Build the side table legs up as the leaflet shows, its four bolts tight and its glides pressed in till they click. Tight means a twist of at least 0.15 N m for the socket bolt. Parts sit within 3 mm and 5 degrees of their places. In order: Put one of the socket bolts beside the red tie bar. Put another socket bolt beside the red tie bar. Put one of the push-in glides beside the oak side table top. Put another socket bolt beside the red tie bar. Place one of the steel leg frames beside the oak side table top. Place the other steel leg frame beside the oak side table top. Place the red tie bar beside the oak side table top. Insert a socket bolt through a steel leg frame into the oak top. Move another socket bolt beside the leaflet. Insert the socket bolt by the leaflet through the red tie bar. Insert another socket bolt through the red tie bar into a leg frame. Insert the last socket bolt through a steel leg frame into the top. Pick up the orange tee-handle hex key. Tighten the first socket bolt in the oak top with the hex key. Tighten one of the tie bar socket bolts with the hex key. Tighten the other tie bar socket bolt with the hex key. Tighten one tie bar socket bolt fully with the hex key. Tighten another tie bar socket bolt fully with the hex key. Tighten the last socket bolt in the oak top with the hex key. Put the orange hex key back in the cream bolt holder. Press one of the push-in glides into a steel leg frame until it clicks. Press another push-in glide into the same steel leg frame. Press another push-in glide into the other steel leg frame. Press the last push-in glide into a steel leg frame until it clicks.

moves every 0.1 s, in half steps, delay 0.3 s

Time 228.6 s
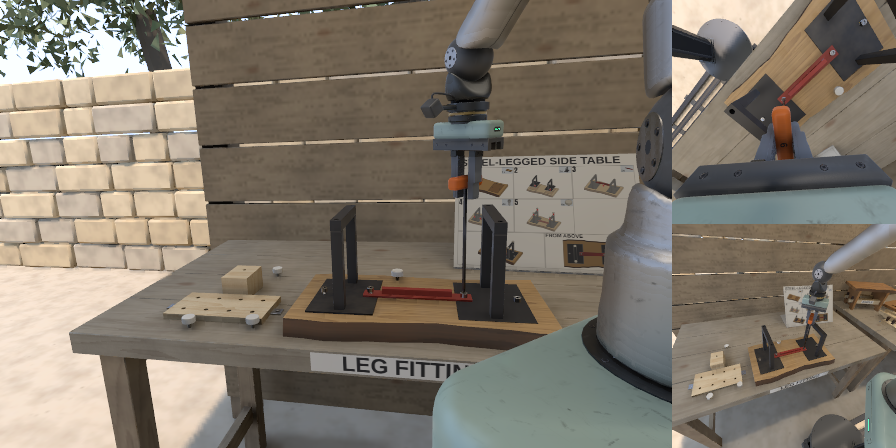C513 R556534434500600500437500578019e578422364

R500504500
R500502500500522500500
R500502500500562500500
R500500500500588500500
R500500500500594500500
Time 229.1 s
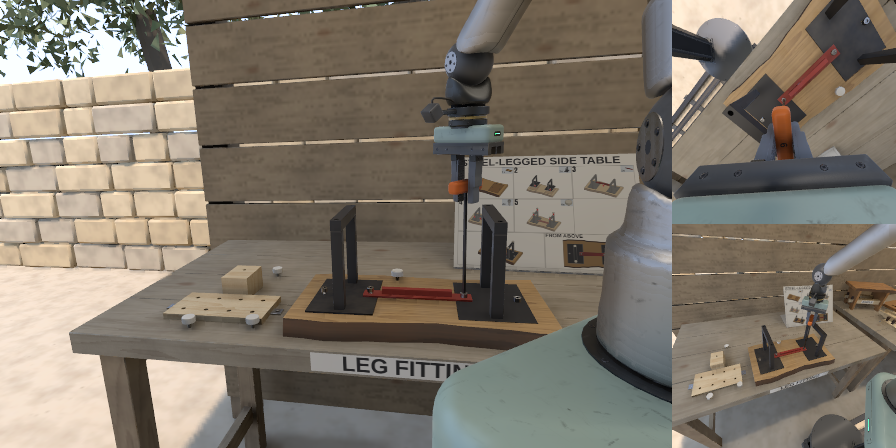C513 R556535434500600500439500580019e578422365

R500500500500596500500
R500500500500598500500
R500500500500598500500
R500500500500596500500
R500500500500596500500
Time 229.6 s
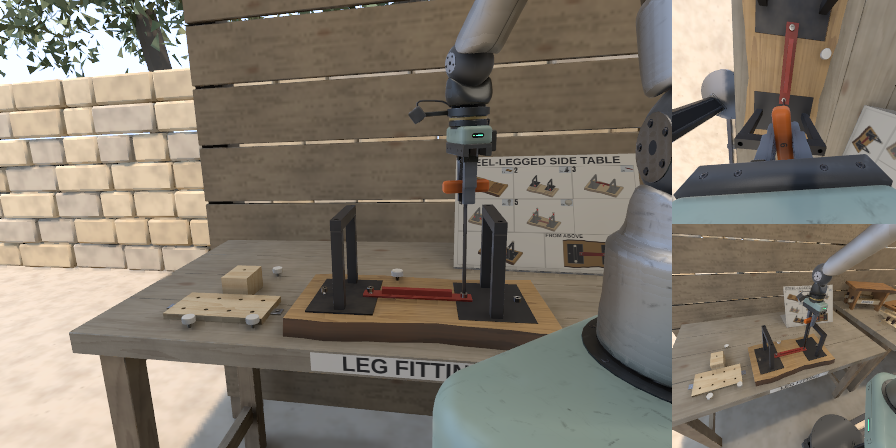C513 R556535434500600500520500598019e572421364

R500500500500596500500
R501502498500596500500
R501502498500596500500
R498502499500596500500
R498502499498598499500
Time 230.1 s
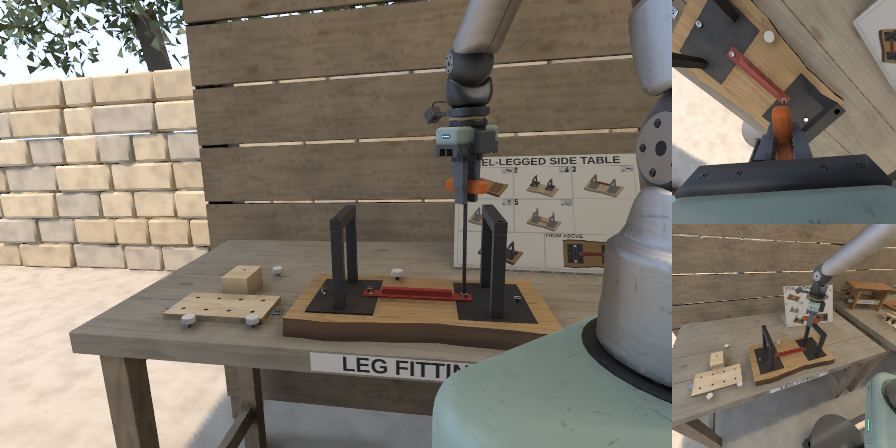C513 R556536434500600500591500542019e567421364

R500502500500598500500
R500502500500598500500
R500502500500598500500
R500502500500598500500
R500502500500600500500
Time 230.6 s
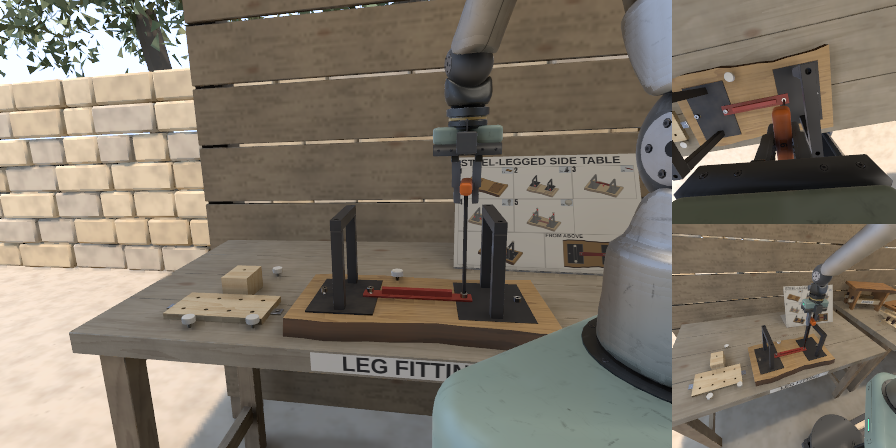C513 R556536434500600500588500452019e561421363

R498502499500602500500
R498502499500580500500
R500502500500542500500
R500502500500516500490
R500502500500508500490
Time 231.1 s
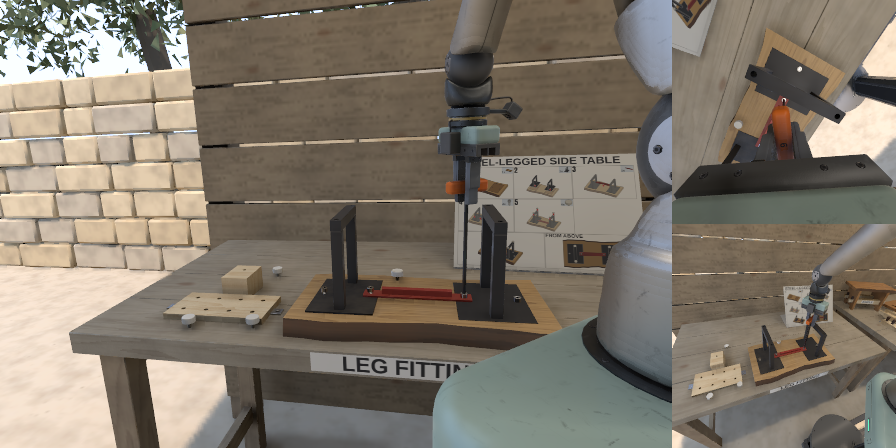C513 R556536434500600500519500402020e557421362

R500502500500506500490
hold
hold
R500502500498488499500
R498502499498474499500
R498500499500482500500
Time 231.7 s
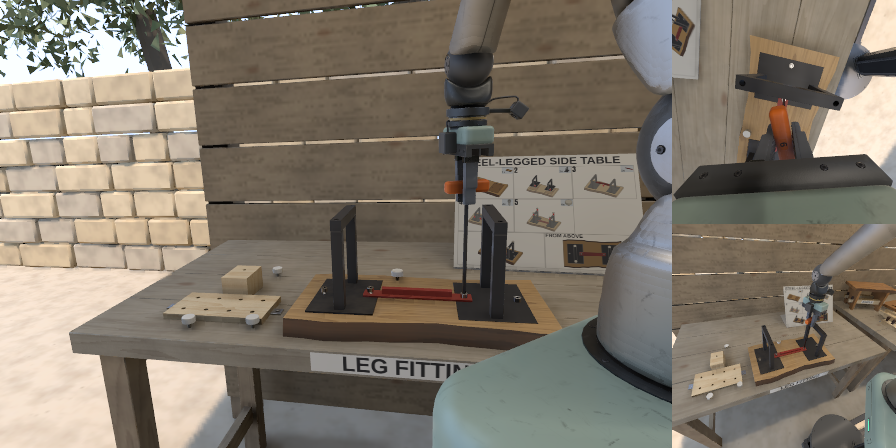C513 R556536434500600500510500400021e556421362

hold
hold
R500500500499506502500
R500500500500512500500
R500496500500508500500
